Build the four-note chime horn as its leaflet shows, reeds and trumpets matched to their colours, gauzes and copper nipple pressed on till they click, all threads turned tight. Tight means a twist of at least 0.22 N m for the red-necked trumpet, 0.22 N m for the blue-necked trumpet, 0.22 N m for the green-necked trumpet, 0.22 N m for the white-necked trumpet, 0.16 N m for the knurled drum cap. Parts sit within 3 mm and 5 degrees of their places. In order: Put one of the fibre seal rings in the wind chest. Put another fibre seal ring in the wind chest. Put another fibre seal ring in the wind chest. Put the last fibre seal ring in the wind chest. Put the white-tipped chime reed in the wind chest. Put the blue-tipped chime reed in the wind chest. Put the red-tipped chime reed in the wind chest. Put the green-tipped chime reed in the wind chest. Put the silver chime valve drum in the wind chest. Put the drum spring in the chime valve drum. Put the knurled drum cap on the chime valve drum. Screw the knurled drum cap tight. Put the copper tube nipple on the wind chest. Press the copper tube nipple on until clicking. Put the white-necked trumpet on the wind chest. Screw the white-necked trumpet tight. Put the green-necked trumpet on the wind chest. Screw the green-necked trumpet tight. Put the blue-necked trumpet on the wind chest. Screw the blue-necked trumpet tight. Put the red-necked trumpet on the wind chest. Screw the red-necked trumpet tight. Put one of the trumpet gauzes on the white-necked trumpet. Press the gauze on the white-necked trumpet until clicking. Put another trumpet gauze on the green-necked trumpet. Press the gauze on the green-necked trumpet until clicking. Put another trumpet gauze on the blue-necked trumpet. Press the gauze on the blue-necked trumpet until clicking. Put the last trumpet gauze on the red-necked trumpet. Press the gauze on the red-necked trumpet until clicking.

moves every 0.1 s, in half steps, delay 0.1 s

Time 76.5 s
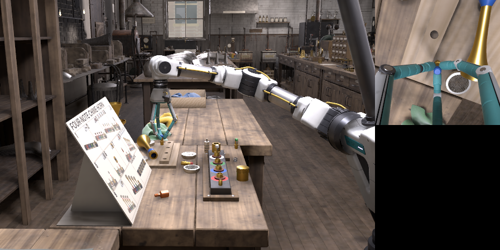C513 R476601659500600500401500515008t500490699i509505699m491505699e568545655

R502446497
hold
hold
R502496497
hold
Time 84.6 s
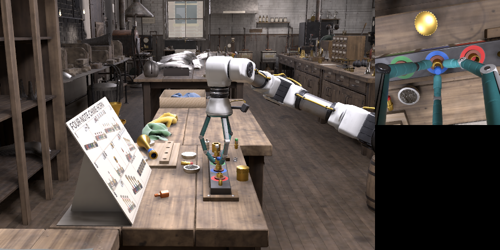C513 R528598567501600498436499423024t500482699i516509700m484509700e590550631

R501472498t500497500i502502499m497501499
R498450503500504500500m498501500
R483440532502524501500i501501500e508470496
R464448565502546501500e514466500
R448472595502566501500e516480509
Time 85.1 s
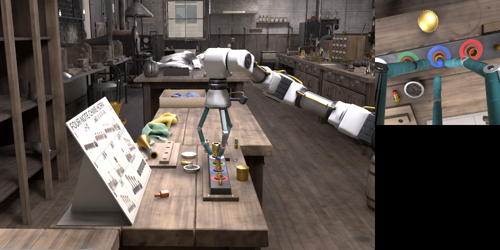C513 R526591570500600498430499429030t500479699i518511699m482510700e590547630

R439498608503576500500e507498507
R436522612503580500500e503512510
R438536610503578500500e497518505
R442548604502574501500e494524505
R447560593502566501500e492528504
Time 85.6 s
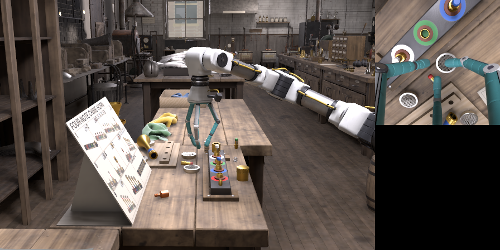C513 R512593593501600499402500478030t500479699i518511699m482510700e592545632

R463564567503548502500
R480558539503528502500
R494536515
R498516503502504501500
hold
